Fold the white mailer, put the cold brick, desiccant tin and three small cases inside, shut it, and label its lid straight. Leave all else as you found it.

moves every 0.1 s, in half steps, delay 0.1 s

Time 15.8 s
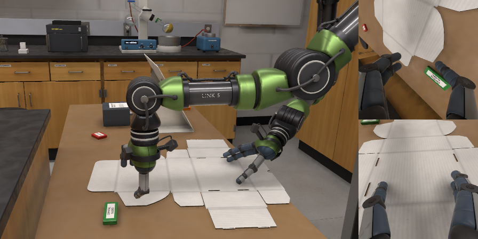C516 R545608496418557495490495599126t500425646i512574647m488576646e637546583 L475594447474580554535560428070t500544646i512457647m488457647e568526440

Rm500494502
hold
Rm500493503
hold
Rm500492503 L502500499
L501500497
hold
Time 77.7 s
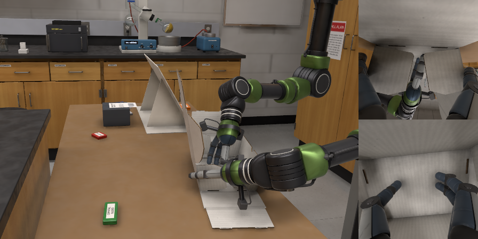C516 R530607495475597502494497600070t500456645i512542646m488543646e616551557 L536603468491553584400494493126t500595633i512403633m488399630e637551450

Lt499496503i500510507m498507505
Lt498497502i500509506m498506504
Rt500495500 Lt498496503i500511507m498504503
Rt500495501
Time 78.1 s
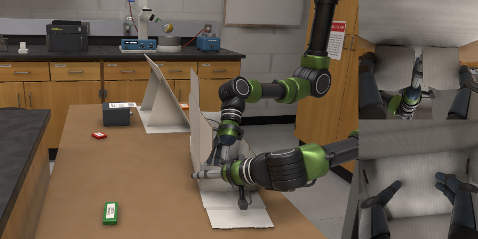C516 R530607495475597502494497600070t500456645i512542646m488543646e616551557 L537603468491553584400494493126t500592636i512411639m488404634e637551450

hold
hold
Rm500495502
hold
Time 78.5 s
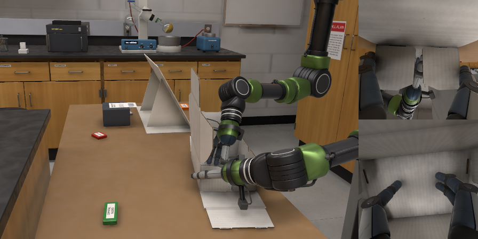C516 R530607495475597501494497600069t500456646i512542646m488544646e617551557 L537603468491553584400494493126t500592635i512412640m488405635e637551450

Rt500494500
hold
R498500501
L499504507
hold
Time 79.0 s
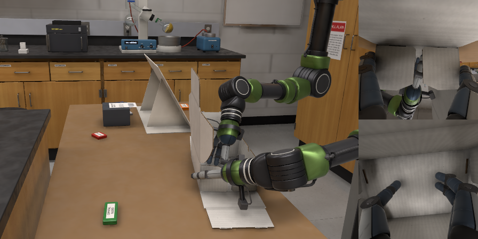C516 R530607495476597502494496600073t500453646i512542646m488543647e616551556 L537603468491553584400494493126t500592636i512412640m488405635e637551450

Rt500501500m500495500
R501502502t500504500 Lm500504503
Lm500506504
R503498501500500500500t500503500m500496499 Lm500507505
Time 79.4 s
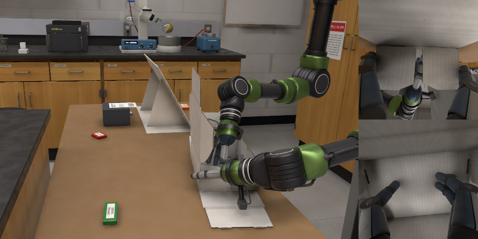C516 R530607495476597502494496600072t500453646i512542646m488542648e616551556 L536603468491553584400495493126t500592636i512413641m488406636e637551450

Rt500502500 Lm500505503
Rm500498499 Lm500503502
Rm500502500 Li500505503
Rt500499500i500502500m500505500
R501500502t500493500i500508500m500511500 L501502497
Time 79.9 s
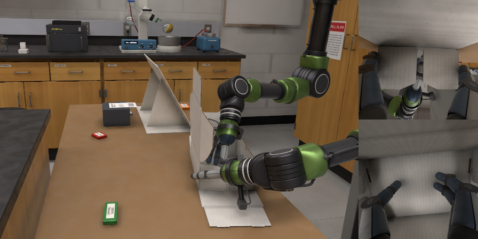C516 R530607495476597502494496600068t500456646i512542646m488539647e616551556 L536603469491553584400495493126t500591637i512415642m488410639e637551450

L502504495m500503502
R501492502 L502504495m500505503
R504480503 L503502496m500505503
R508452510500494504500 Li500505503m500506504
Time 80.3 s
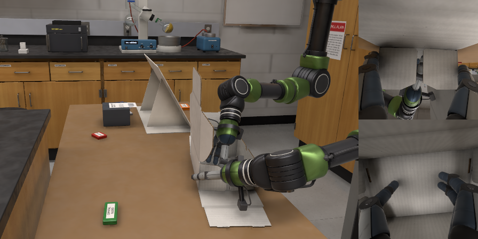C516 R530606495476597502494496600083t500449646i512549646m488549647e616551556 L536604468491553584400495493126t500590637i512416643m488412640e637551450

R509424520504488507500m500501500 L502500499i500507504m500505503
R513404543509472516500 Li500508504
R516396566516454525500
R523396586520440532500
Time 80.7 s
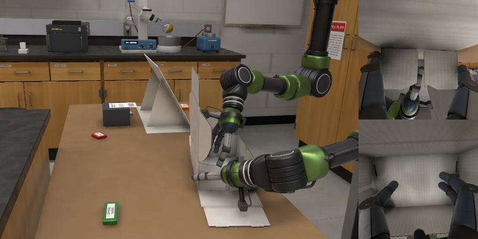C516 R531596498472596502487494599084t500449646i512550646m488550647e619551558 L537604468491553584400495493126t500590637i512419645m488415642e637551450

R527396593523434537500 Lt500497502m500502501
R527400593526432538500 Lt500496502
R525404589527432540500 Lt500495503m500502501
R518418577525438536500 Lt500494503
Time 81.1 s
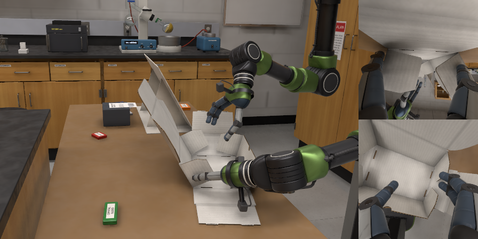C516 R534579512453588499457478587084t500449646i512550646m488550647e628551562 L536604468491553584400495493126t500587639i512425647m488418643e637551450

R512446550518458524500 Lt500492504
Lt500490505
Lt500489505
Lt500489504
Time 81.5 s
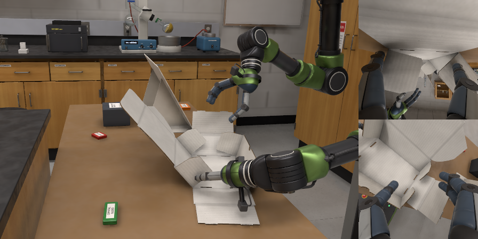C516 R536568522440580494440461570084t500449646i512550646m488550647e634550563 L537604468491553584400495493126t500579643i512425647m488418644e637551450

Lt500489504
Lt500489503
Lt500489503
Lt500489502
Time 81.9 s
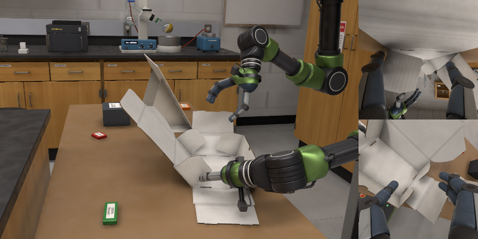C516 R536568522440580494440460569084t500449646i512550646m488550647e634550563 L536604468491553584400495493126t500567648i512425647m488418644e637551450

Lt500489502
Lt500489502
Lt500491501
Lt500494501
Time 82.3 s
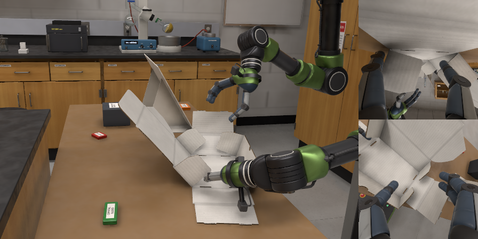C516 R536568522440580494440460569084t500449646i512550646m488550647e634550563 L536604468491553584400495493115t500554650i512425647m488419644e637551450

hold
hold
hold
hold
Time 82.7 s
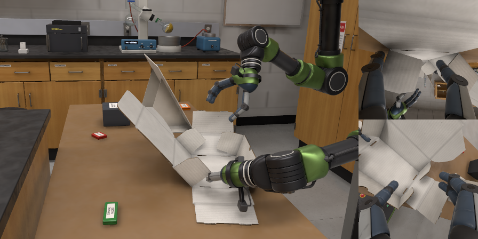C516 R536568522440580494440460569084t500449646i512550646m488550647e634550563 L536604468491553584400495493109t500548651i512425647m488419644e637551450

R493516492495512496500t500503500i500495500m500496500 L496498493500506500500t500523495i500500498m500506502
R482538480491528489500t500504500m500495500 L490498487500514500500t500537488i500491493m500498497
R472564465485546481500t500504500i500494500 L485496481500518500500t500539484i500485489m500488490
R467582452481558474500t500504500i500496500m500495500 L485496481500518500500t500537479i500473483m500476484
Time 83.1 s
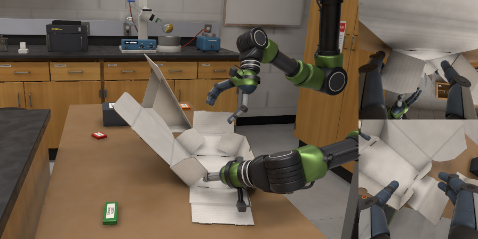C516 R535570521442581496443463573080t500451646i512547646m488548647e633550563 L536604467493553585400495496125t500566648i512425646m488422645e635551450

R470592441475566468500m500498500 L489496485500514500500t500525483i500478486
R476596433474570466500t500511499i500492500m500492500 Lt500515489i500486490
R484594426473570464500t500503500i500497500m500498500 Lt500505496
R493592426474566466500t500509499i500493500m500492499 L500500500
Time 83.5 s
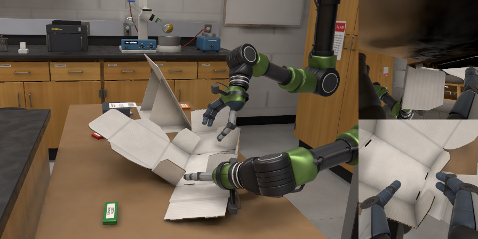C516 R530585512456590504468480593070t500456646i512543646m488543647e625551561 L534603464501553585400495504126t500601628i512399630m488399630e628551447

R497584437477552471500t500496500i500503500m500502500 L494500497500506500500
R501576453484538479500 L484498493500514500500
R502562474 L478496489500520500500
R503550489495510496500 L474496487500524500500
